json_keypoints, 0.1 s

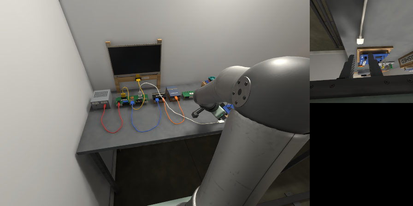R 415 -290 66, 9 -70 -71, 99 12 0, 28. Base. Head -10 40. Camera 16 135 540, 75 -13 -64, -17 -99 0
{"arm": {"points": [404.2, -206.1, 150.7, 390.6, -293.3, 65.9, 438.7, -287.5, 66.1]}, "base": [0.0, 0.0, 0.000], "head": [-0.173, 0.699]}

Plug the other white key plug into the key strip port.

{"arm": {"points": [409.1, -207.8, 139.5, 392.5, -294.5, 54.7, 440.8, -290.8, 55.3]}, "base": [0.0, -0.1, 0.000]}
